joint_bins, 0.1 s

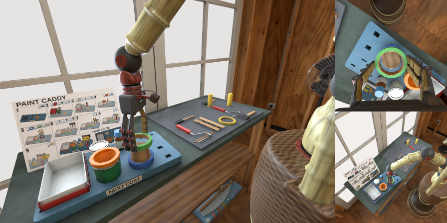R joints -59 19 27 90 0 43 3, 336 501 979, 0 1 -100, -82 57 0, 95. Torso joints 265. Base. Camera -153 516 1278, 89 -24 -38, -27 -96 -4

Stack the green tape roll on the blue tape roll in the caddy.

128 130 129 128 128 126 128 180 128 128 128 128
